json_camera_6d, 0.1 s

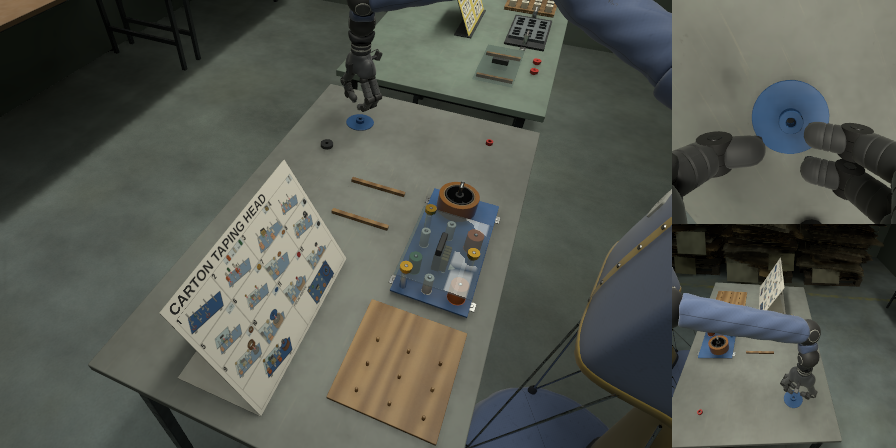R 73 -387 1518, 0 69 72, 60 58 -56, 28, tips 0 -26 159, 15 24 160, -15 24 160. Base. Camera 903, 0 -69 -73
{"arm": {"position": [0.073, -0.387, 1.518], "rotation": [0.801, -0.430, 0.417, 0.599, 0.577, -0.556], "gripper": 0.028, "thumb": [0.000, -0.026, 0.159], "index": [0.015, 0.024, 0.160], "middle": [-0.015, 0.024, 0.160]}, "base": [0.000, 0.000, 0.000]}

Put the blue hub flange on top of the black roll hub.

{"arm": {"position": [0.073, -0.382, 1.523], "rotation": [0.802, -0.428, 0.416, 0.597, 0.583, -0.552], "gripper": 0.028, "thumb": [0.000, -0.026, 0.159], "index": [0.015, 0.025, 0.161], "middle": [-0.015, 0.025, 0.161]}, "base": [0.000, 0.000, 0.000]}
